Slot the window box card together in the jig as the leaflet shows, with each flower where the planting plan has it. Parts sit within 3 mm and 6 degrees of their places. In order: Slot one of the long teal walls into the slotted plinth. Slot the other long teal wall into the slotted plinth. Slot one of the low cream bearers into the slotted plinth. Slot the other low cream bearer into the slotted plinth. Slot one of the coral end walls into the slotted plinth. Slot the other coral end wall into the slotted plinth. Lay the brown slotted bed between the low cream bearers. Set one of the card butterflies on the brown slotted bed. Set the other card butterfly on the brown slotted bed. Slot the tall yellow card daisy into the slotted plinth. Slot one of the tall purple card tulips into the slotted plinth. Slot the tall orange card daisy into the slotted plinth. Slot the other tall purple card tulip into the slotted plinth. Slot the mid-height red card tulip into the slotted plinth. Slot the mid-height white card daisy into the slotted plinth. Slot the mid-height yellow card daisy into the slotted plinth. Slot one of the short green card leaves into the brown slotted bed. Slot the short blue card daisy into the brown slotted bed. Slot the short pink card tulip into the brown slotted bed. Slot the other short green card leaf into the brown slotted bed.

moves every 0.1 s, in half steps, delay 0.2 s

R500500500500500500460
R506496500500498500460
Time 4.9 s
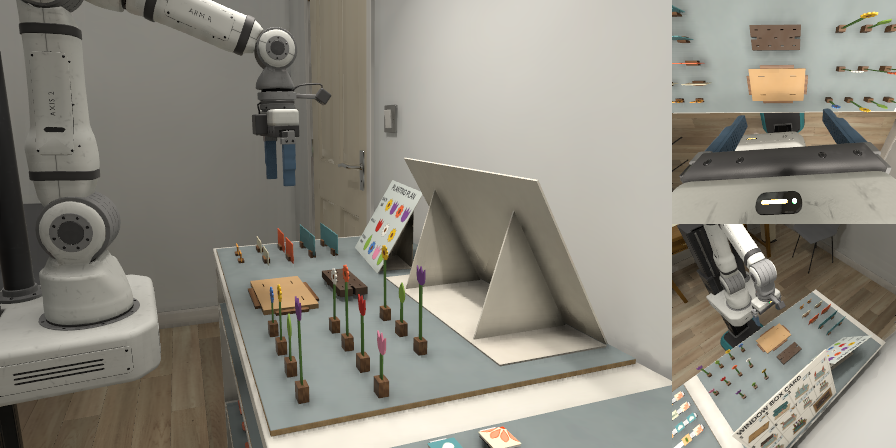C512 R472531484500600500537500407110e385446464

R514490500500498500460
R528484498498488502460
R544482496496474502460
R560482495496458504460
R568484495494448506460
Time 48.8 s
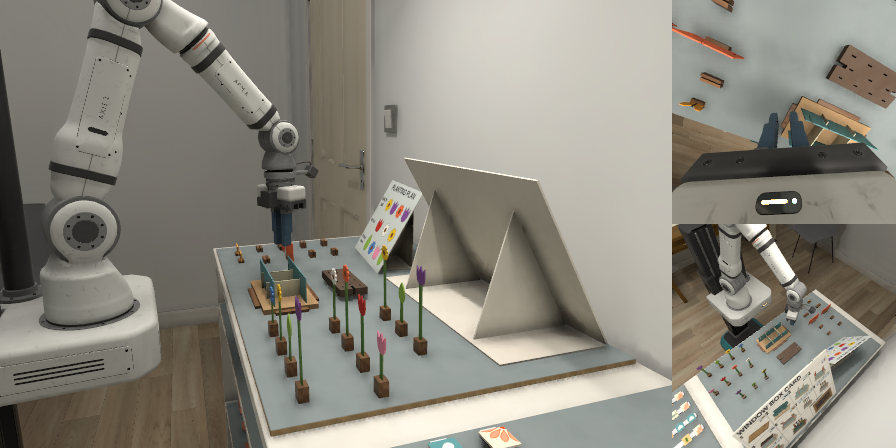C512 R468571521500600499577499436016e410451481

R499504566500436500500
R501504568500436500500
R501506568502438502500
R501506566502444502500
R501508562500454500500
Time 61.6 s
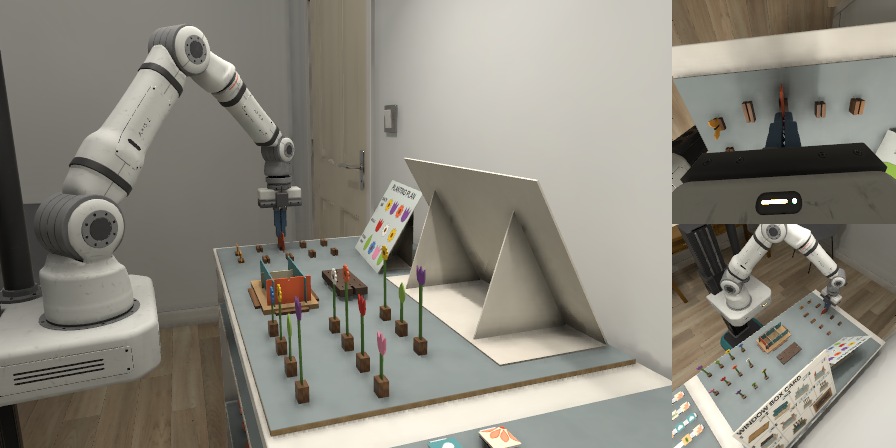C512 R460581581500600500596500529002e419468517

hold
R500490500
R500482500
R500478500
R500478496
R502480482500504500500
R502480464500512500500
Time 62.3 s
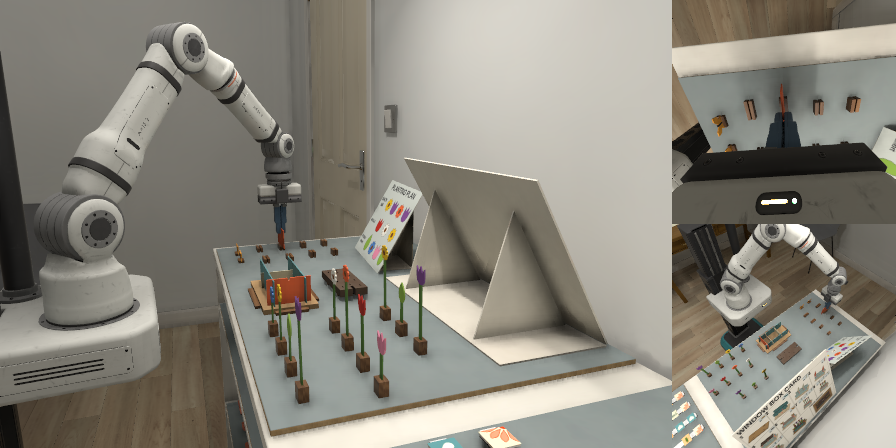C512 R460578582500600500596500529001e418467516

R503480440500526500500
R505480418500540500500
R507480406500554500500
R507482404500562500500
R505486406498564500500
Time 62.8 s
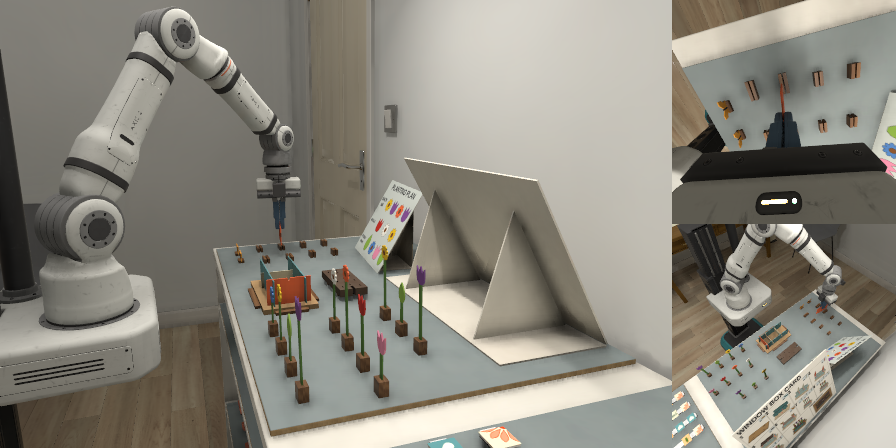C512 R460572570500600500599500512001e416461507

R505486410498562500500
R507486414498562500500
R507486416500564500500
R507488414500564500500
R505486412498564500500
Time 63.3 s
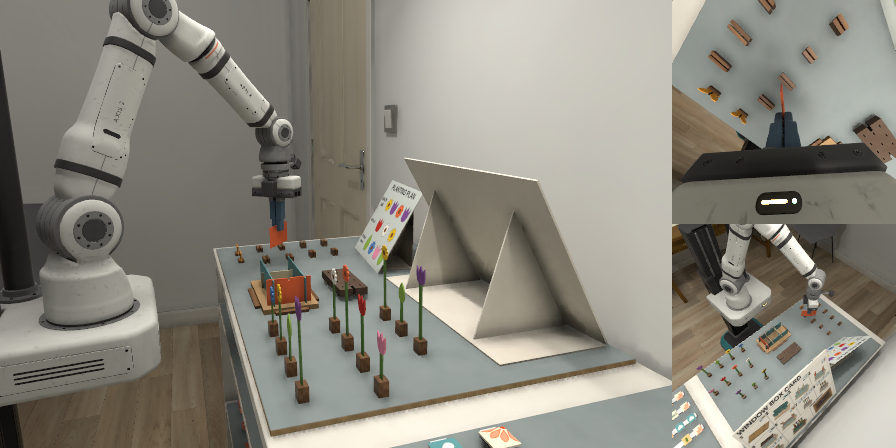C512 R462568545500600500590500456001e411453491

R505486410498562500500
R507486408498558500500
R507488410500552500500
R505490418500544500500
R503494434498528500500
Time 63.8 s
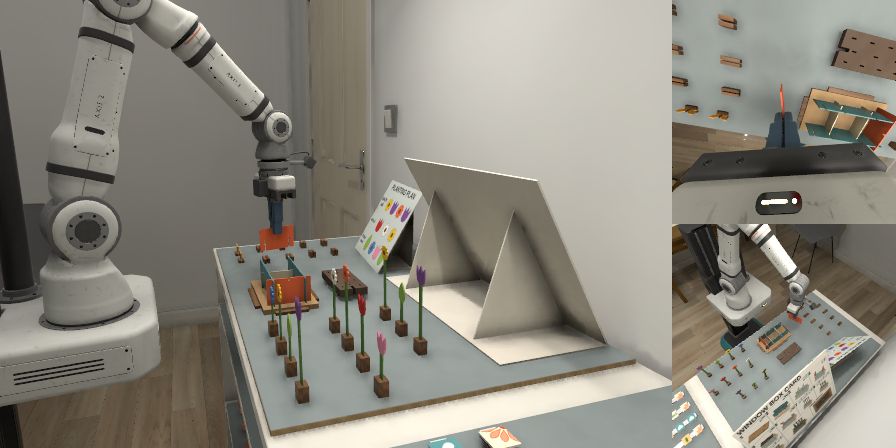C512 R464565522500600500551500414001e405449478

R503498450498516500500
R502502470
R502504486
hold
R500502500
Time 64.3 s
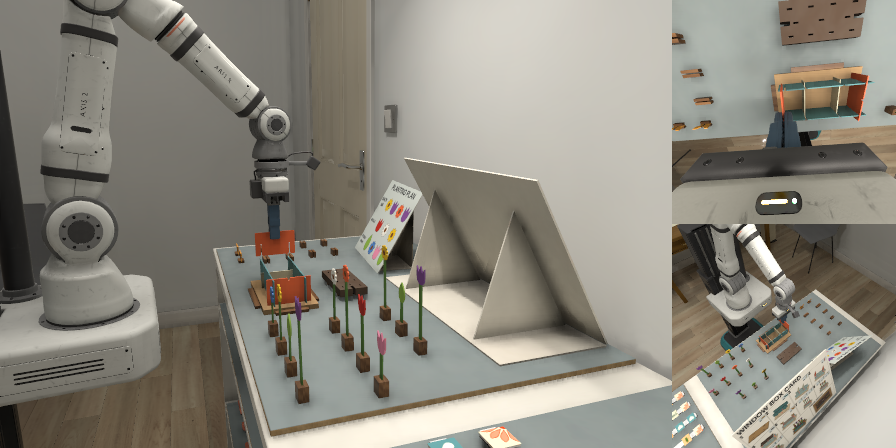C512 R465564506500600501529500404001e400448472

hold
hold
hold
R498502500
R496504498
R496508498
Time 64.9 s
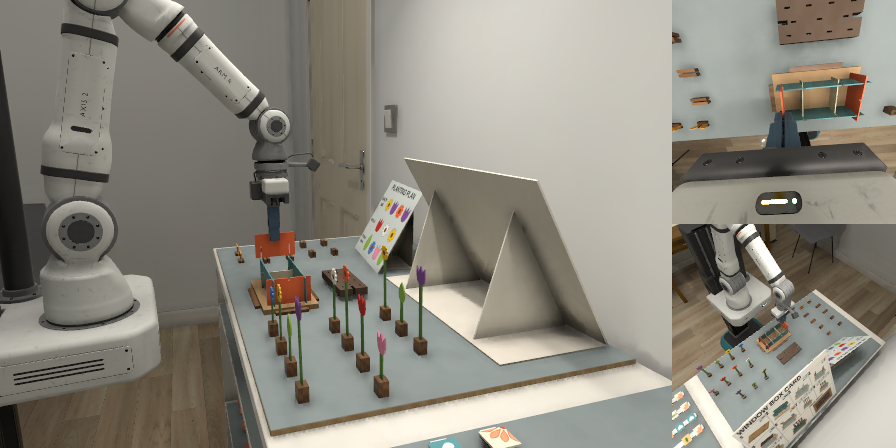C512 R465564506500600500530500404001e400448472

R500510500
R500518500
R500522500
R500524500
R500522500
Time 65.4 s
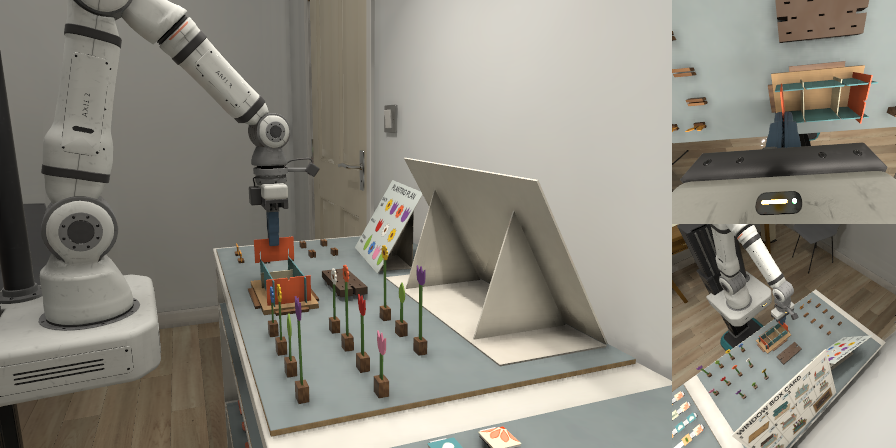C512 R465568505500600500530500404001e402448472

R500518500
R500516500
R500518500
R500524500
R500524500
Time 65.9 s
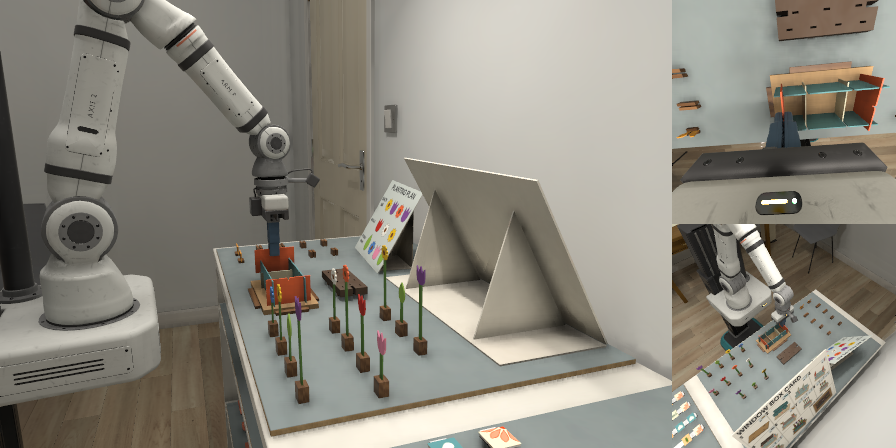C512 R465573505500600500530500404001e406449474

R500518500
R498512500
hold
R500504500
hold
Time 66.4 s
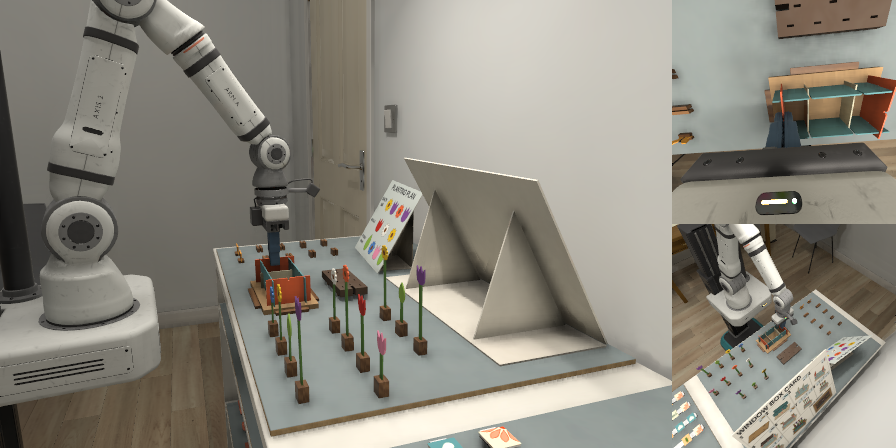C512 R465578505500600500530500404001e409450476

hold
R500500500500500500511
hold
hold
hold
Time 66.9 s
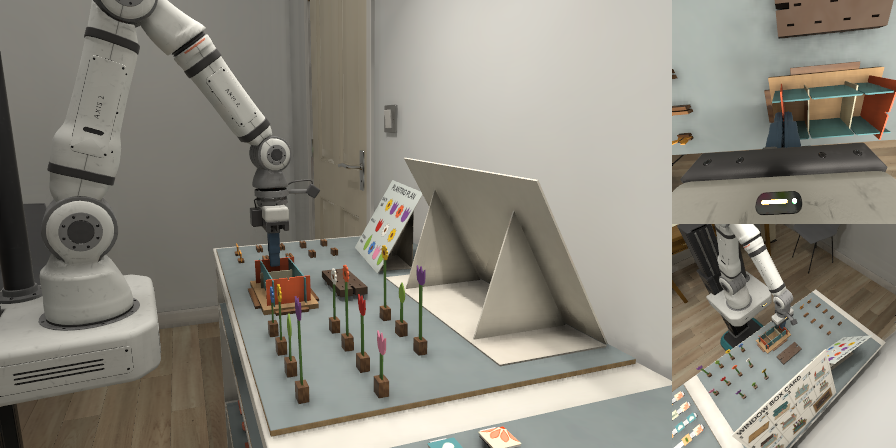C512 R465578505500600500530500404006e410450477

R500498500
R500490500
R500480500
R500478500
R502478498
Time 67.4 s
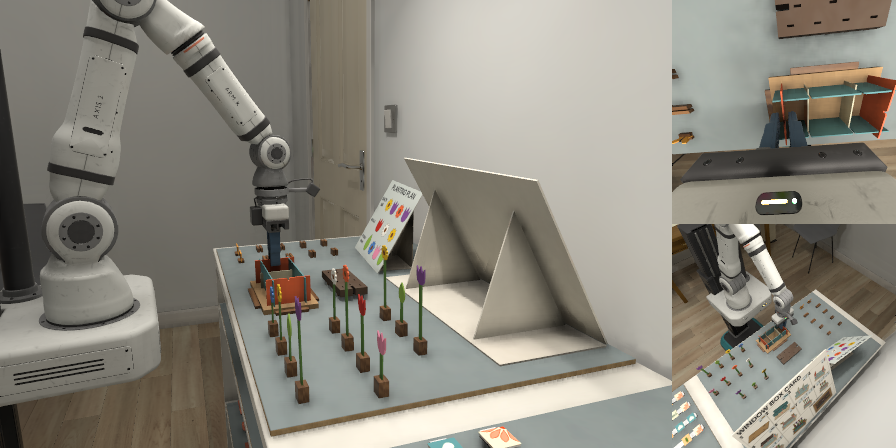C512 R465577505500600500530500404012e409450476

R514476496
R526474494500496500540
R540482494500480500540
R546492492500460500540
R550500491500446500540
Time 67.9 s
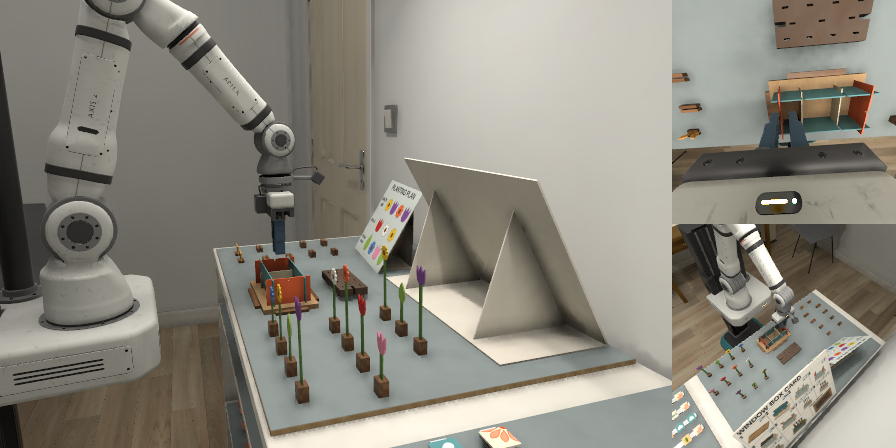C512 R469571505500600500532500405018e406449474

R550502491500438500540
R546502490500436500533
R544504492500436498500
R542504492500436498500
R542506492500436498500
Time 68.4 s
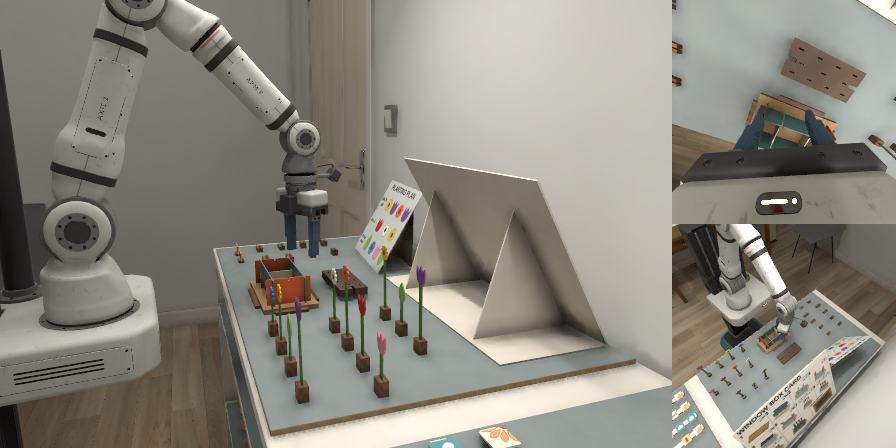C512 R481571502500600500575500434063e415451476

R544508492500436500500
R542510492500434500500
R542514492500436500500
R540516490500440498500
R538520492498446498500
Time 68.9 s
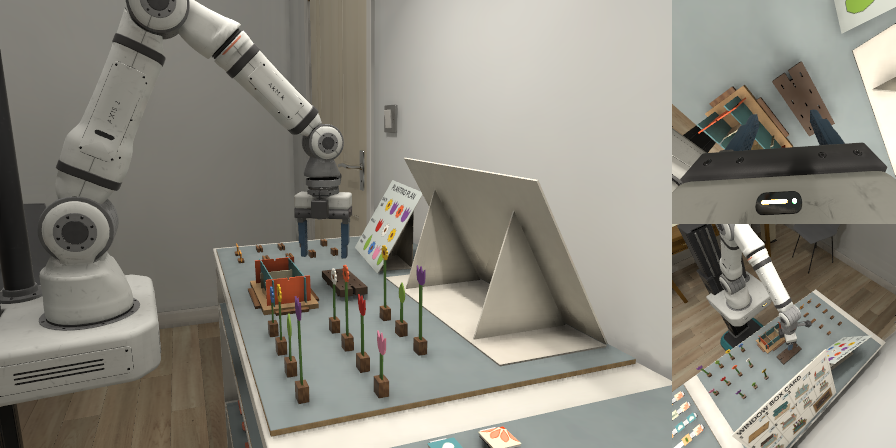C512 R493573501500600501599500487074e423455477

R532524494498454498500
R524530496500468500500
R514530496500482500500
R508522498500492500500
R502512500
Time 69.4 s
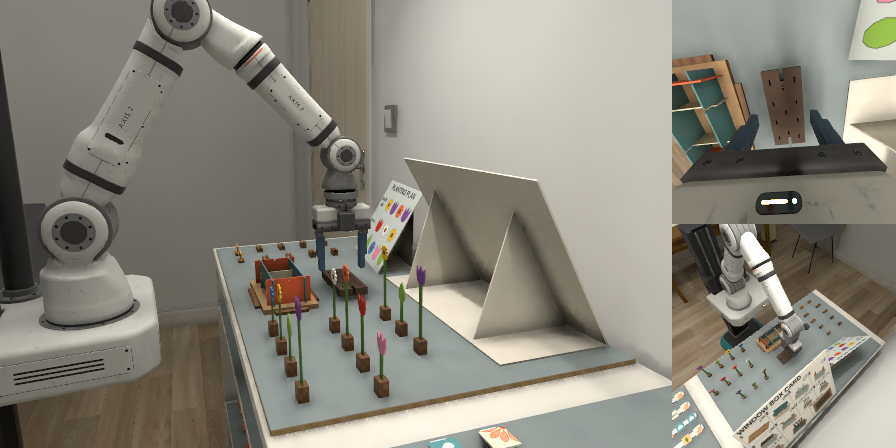C512 R501579499500600500596500527074e433459478

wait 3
R500500500
hold
hold
R500508500
R498514500
R498514502
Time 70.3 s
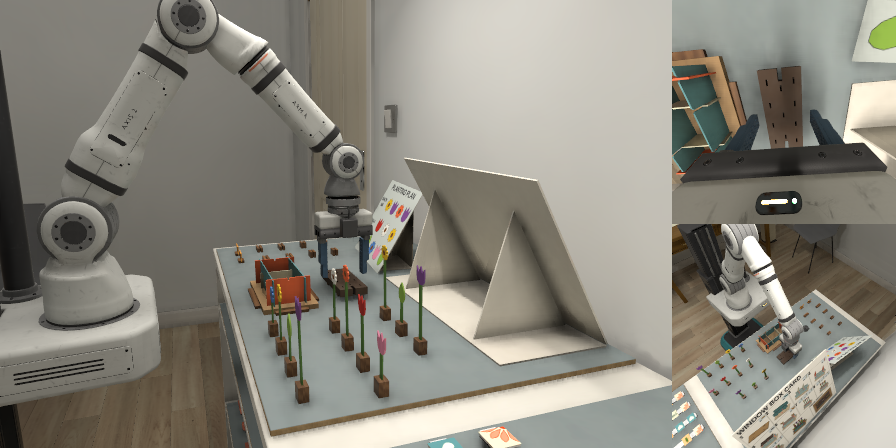C512 R502582499500600500596500529074e435461479

R500510502
R500506500
hold
hold
R500500500500500500460
